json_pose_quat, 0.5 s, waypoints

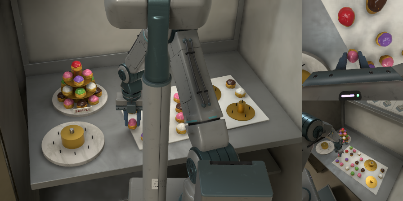R 499 225 36, 0 0 -100, -1 -100 0, 32. Camera -719 163 1068, 79 0 -61, 0 -100 1
{"arm": {"position": [0.499, 0.225, 0.036], "rotation": [0.001, 1.000, -0.005, 0.001], "gripper": 0.032}}

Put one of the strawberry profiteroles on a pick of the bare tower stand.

{"arm": {"position": [0.412, 0.381, 0.097], "rotation": [0.000, 1.000, -0.003, 0.001], "gripper": 0.030}}
